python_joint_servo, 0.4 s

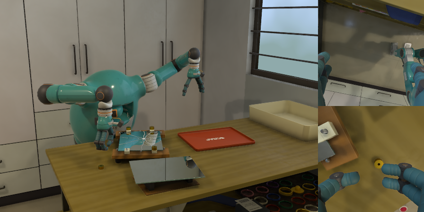R joints 120 80 -78 85 -78 94 -93, 576 -334 87, 0 -1 -100, 58 -82 1, 31, tips 0 -25 129, 12 23 130, -12 24 130. L joints 127 137 -70 127 -61 109 -66, 270 450 171, -1 0 -100, 0 -100 0, 126, tips 0 75 145, 12 -74 147, -12 -74 147. Torso joints 341. Base. Camera 1816 -1011 640, -76 59 -26, 61 79 0
right.servo_j([2.086, 1.389, -1.365, 1.475, -1.370, 1.648, -1.621])
right.gripper.move(0.031)
right.move_thumb(0.000, -0.025, 0.129)
right.move_index(0.012, 0.023, 0.130)
right.move_middle(-0.012, 0.024, 0.130)
left.servo_j([2.224, 2.385, -1.224, 2.212, -1.070, 1.906, -1.160])
left.gripper.move(0.126)
left.move_thumb(0.000, 0.075, 0.145)
left.move_index(0.012, -0.074, 0.147)
left.move_middle(-0.012, -0.074, 0.147)
torso.move(0.341)
base.move(0.000, 0.000, 0.000)

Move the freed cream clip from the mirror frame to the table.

right.servo_j([2.098, 1.332, -1.367, 1.480, -1.375, 1.639, -1.267])
right.move_middle(-0.012, 0.025, 0.130)
